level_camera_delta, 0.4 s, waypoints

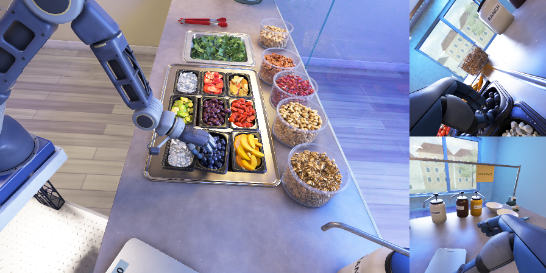R -246 312 30, 58 67 46, 68 -9 -73, 81, tips 13 -10 103, 18 89 104, 3 90 105, -11 90 102. L 37 604 460, 37 93 -3, -92 37 15, 18, tips 13 -23 105, 17 -53 106, 3 -54 105, -11 -54 102. Camera 627, 5 75 66, 100 -6 0

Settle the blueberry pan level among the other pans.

R500500500 L512494498499494503482t500491500i500511500m500509500r500510500
